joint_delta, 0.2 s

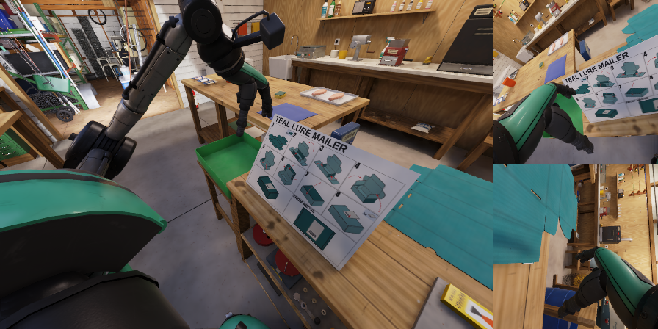R joints 68 57 -65 49 80 -25 -55, 675 -582 92, 38 -56 -74, 86 50 7, 96, tips 15 -12 123, 23 106 124, 6 106 125, -10 40 67, -22 39 59. L joints 66 65 -25 127 73 -105 45, 422 262 335, 0 0 -100, -100 0 0, 96, tips 15 12 123, 23 -106 124, 6 -106 125, -10 -40 66, -21 -39 60. Torso joints 283. Base. Head 36 35. Camera 110 54 508, 61 47 -64, 58 -81 -5

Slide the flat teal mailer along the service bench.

R497503503501509502492500t500500500i499500500m500500500r500500500l500500500 L505496498504499494505500t500500500i499500500m500500500r500500501l500500501 B510521515 E499500
